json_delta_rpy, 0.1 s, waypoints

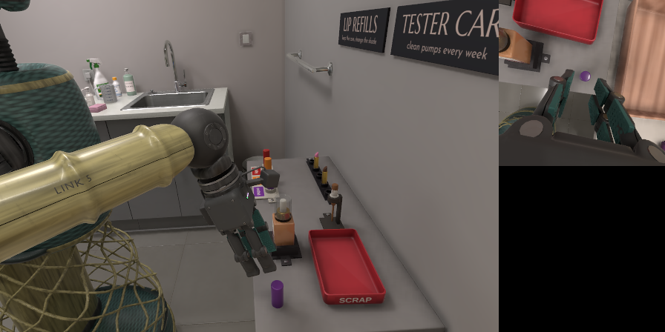R 696 -326 113, 35 0 -94, 0 -100 0, 36. Camera 734 -711 473, -11 89 -44, 99 9 -5

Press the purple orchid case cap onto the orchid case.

{"arm": {"position": {"x": 9.2, "y": -8.2, "z": -25.5}, "rotation": {"roll": -0.4, "pitch": 0.0, "yaw": -0.4}}}
